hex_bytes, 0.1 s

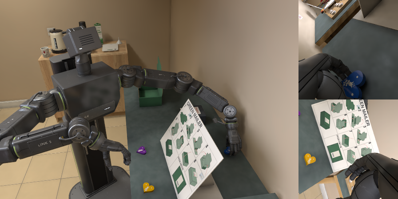R -134 648 594, 18 93 -33, 87 0 49, 44, tips 12 11 104, 17 68 106, 3 68 106, -10 69 103, -24 71 92. L 396 881 891, 0 100 0, -9 0 100, 43, tips 13 -11 104, 18 -66 105, 3 -68 105, -11 -60 102, -23 -62 92. Base. Camera 1662, -2 53 85, 100 3 0

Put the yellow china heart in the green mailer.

85E8B28B182688D88E3718008008008008008008008008008008138018008008007FF7FE79B800800800A5D800800800800800800800800800800800800800800800800800800
